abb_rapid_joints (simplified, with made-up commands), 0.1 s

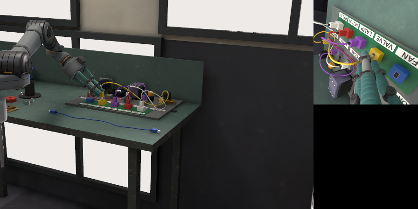R joints 28 -49 64 62 -79 92 133, 679 -131 75, 10 -78 -62, -86 25 -44, 21. Torso joints 747. Base. Camera -859 -1101 555, 88 38 -29, 41 -91 3
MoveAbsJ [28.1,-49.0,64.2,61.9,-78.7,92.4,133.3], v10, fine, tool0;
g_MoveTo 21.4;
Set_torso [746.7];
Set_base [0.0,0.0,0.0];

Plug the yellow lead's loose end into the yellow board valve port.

MoveAbsJ [28.9,-49.6,64.4,62.3,-78.4,91.6,134.2], v40, fine, tool0;
g_MoveTo 0.0;
